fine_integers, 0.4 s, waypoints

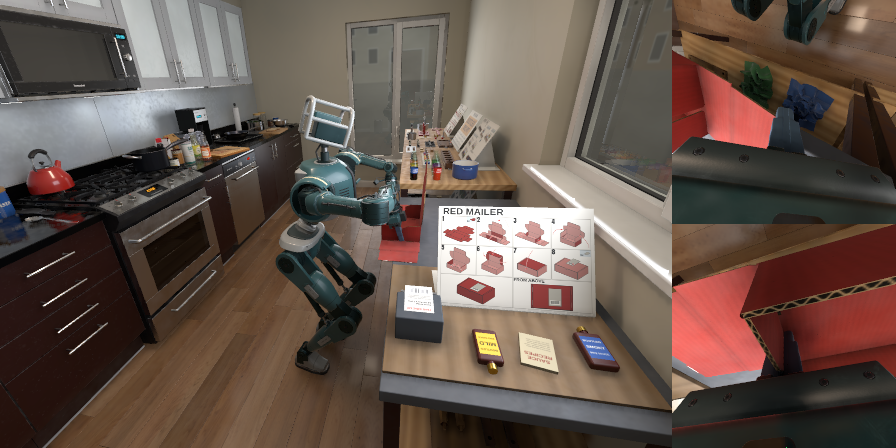R 374 -60 20, 29 3 -96, -8 100 1, 3. L 269 343 3, 14 -47 -87, -8 87 -48, 0. Base. Camera 525 -1271 648, -31 85 -42, 95 32 -6
37377,-5998,2046,-1075,28426,258,253,26935,34274,327,-1719,29264,-7473,0,0,0,0

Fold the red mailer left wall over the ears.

37327,-5968,1752,-1062,28452,324,11,27420,32702,5651,-1647,29040,-9465,2100,2,-2,-1
